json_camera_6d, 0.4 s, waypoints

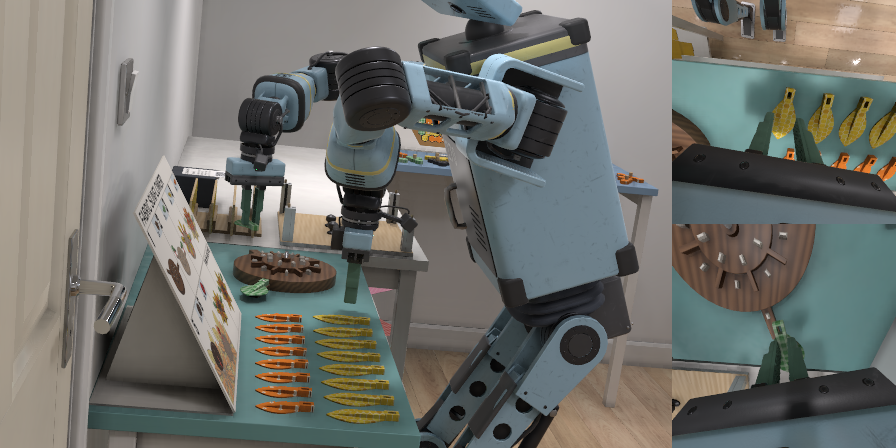R -173 -11 2211, -11 97 23, -92 -1 -40, 11. L 26 119 1882, -12 97 23, -6 22 -97, 28. Base. Camera 587, 11 -97 -22
{"right": {"position": [-0.173, -0.011, 2.211], "rotation": [0.383, 0.252, -0.889, -0.917, -0.012, -0.399], "gripper": 0.011}, "left": {"position": [0.026, 0.119, 1.882], "rotation": [0.991, 0.128, -0.030, -0.059, 0.225, -0.973], "gripper": 0.028}, "base": [0.000, 0.000, 0.000]}

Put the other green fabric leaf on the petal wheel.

{"right": {"position": [-0.154, 0.023, 2.217], "rotation": [0.443, 0.246, -0.862, -0.891, 0.011, -0.454], "gripper": 0.006}, "left": {"position": [0.026, 0.120, 1.882], "rotation": [0.991, 0.128, -0.030, -0.059, 0.224, -0.973], "gripper": 0.028}, "base": [0.000, 0.001, 0.000]}
